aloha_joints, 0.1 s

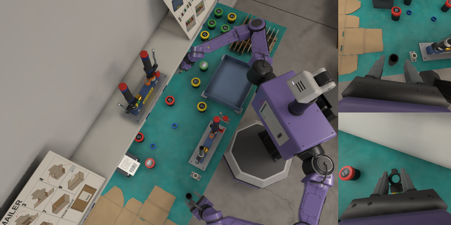R joints 105 125 65 122 46 53 11, 395 -576 84, 63 -21 -75, -32 -95 0, 34. L joints 99 49 71 88 109 53 -57, 609 147 132, 25 -59 -77, -92 -39 0, 54. Torso joints 718. Base. Camera 605 214 1556, -4 -35 -94, -92 39 -10
[1.725, 0.858, 1.246, 1.541, 1.900, 0.927, -0.992, 0.57, 1.840, 2.188, 1.130, 2.123, 0.799, 0.921, 0.188, 0.36, 0.718, 0.000, 0.000, 0.000]

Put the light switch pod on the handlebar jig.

[1.724, 0.858, 1.247, 1.540, 1.901, 0.927, -0.993, 0.57, 1.874, 2.102, 1.101, 2.294, 0.458, 1.137, 0.564, 0.26, 0.718, 0.000, 0.000, 0.000]
